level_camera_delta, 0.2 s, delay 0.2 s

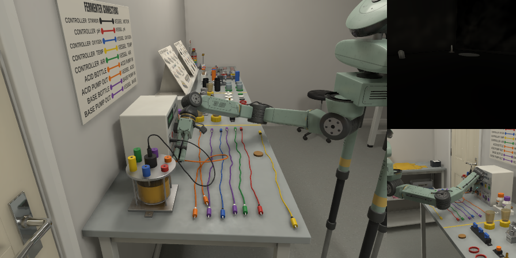R -72 473 890, -21 71 -67, 5 69 72, 13. Base. Camera 528, -1 37 93, 100 4 0

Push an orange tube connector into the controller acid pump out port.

R496500501500499500511 B500500500
